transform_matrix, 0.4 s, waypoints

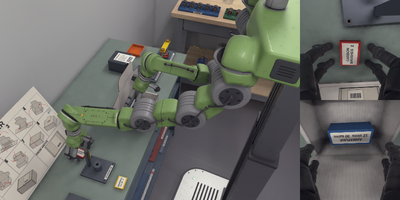R 513 -2 969, 32 3 -95, -10 100 0, 126, tips 19 -75 146, 18 75 147, -18 75 147, -18 -75 146. L 628 334 865, 0 0 -100, 1 100 0, 63, tips 19 40 147, 18 -40 147, -18 -39 147, -18 39 147. Base. Camera 56 866 1921, 28 -65 -70, -91 -42 2
right matrix: -0.941 -0.100 0.324 0.513 -0.095 0.995 0.030 -0.002 -0.326 -0.003 -0.945 0.969; gripper: 0.126; thumb: 0.019 -0.075 0.146; index: 0.018 0.075 0.147; middle: -0.018 0.075 0.147; ring: -0.018 -0.075 0.146
left matrix: -1.000 0.009 0.005 0.628 0.009 1.000 -0.003 0.334 -0.005 -0.003 -1.000 0.865; gripper: 0.063; thumb: 0.019 0.040 0.147; index: 0.018 -0.040 0.147; middle: -0.018 -0.039 0.147; ring: -0.018 0.039 0.147
base: 0.000 0.000 0.000

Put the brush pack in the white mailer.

right matrix: -0.941 -0.099 0.323 0.514 -0.096 0.995 0.026 -0.002 -0.324 -0.007 -0.946 0.969; middle: -0.018 0.074 0.147
left matrix: -1.000 0.012 0.003 0.626 0.012 1.000 0.003 0.334 -0.003 0.003 -1.000 0.861; gripper: 0.039; thumb: 0.019 0.027 0.147; index: 0.018 -0.027 0.147; middle: -0.018 -0.027 0.147; ring: -0.018 0.027 0.147
base: 0.000 0.000 -0.001
